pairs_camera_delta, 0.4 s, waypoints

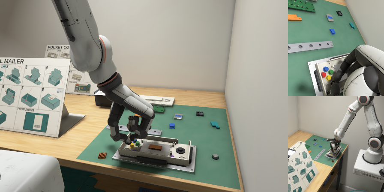R -47 141 609, -13 96 24, 91 2 41, 0, tips 24 52 155, 26 80 157, 9 64 89, -15 61 80, -31 59 72. Base. Camera 1199, -4 -93 -36

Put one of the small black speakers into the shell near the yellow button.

position x=-5 y=+16 z=+2 rotation rx=-0.5 ry=-0.3 rz=+1.1 grip=+1 thumb thumb_x=+1 thumb_y=+7 thumb_z=-3 index index_x=+1 index_y=-6 index_z=-3 middle middle_x=+0 middle_y=+0 middle_z=+0 ring ring_x=+0 ring_y=+0 ring_z=+0 little little_x=+1 little_y=+0 little_z=+0
